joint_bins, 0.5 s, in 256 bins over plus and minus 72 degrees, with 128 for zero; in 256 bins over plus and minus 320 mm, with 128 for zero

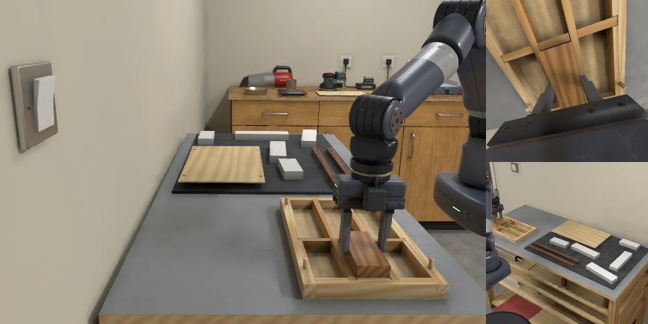R joints -43 57 55 0 68 133, 496 404 56, 1 0 -100, -100 0 -1, 54. Torso joints 514. Base. Camera 721 1138 409, -2 -96 -27, -100 2 1

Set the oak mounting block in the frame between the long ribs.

128 129 128 128 127 128 102 128 128 128 128
